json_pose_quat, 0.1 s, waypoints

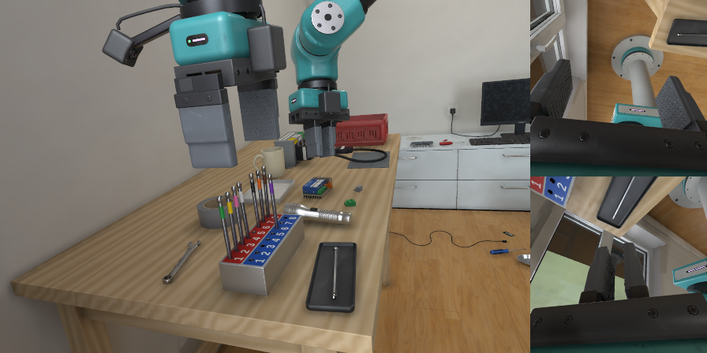R 596 -12 219, -5 31 -95, -71 -68 -18, 14. L 591 307 309, 0 0 -100, 0 -100 0, 94. Camera 440 610 369, 38 -88 -28, -92 -36 -12
{"right": {"position": [0.596, -0.012, 0.219], "rotation": [0.134, -0.911, 0.380, 0.086], "gripper": 0.014}, "left": {"position": [0.591, 0.307, 0.309], "rotation": [0.000, 1.000, 0.000, 0.000], "gripper": 0.094}}

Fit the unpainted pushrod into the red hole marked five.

{"right": {"position": [0.588, -0.008, 0.184], "rotation": [0.162, -0.861, 0.453, 0.162]}}
